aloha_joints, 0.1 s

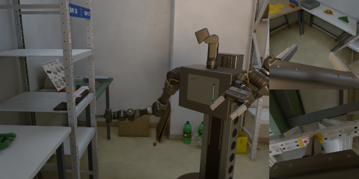R joints -15 31 39 71 4 4 -56, 362 -843 669, 71 -70 -6, -4 4 -100, 5. L joints 1 121 17 142 -35 -9 -39, 466 328 1053, 77 -28 -58, -34 -94 0, 110. Torso joints 575. Base. Camera 1327 806 1380, -62 -74 -25, -77 64 0
[0.018, 2.118, 0.305, 2.484, -0.617, -0.152, -0.689, 1.00, -0.264, 0.544, 0.687, 1.241, 0.073, 0.075, -0.971, 0.04, 0.575, 0.000, 0.000, 0.000]

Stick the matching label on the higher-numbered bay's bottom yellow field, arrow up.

[0.013, 2.123, 0.308, 2.483, -0.614, -0.153, -0.686, 1.00, -0.253, 0.551, 0.684, 1.224, 0.072, 0.080, -0.971, 0.07, 0.575, 0.000, 0.000, 0.000]
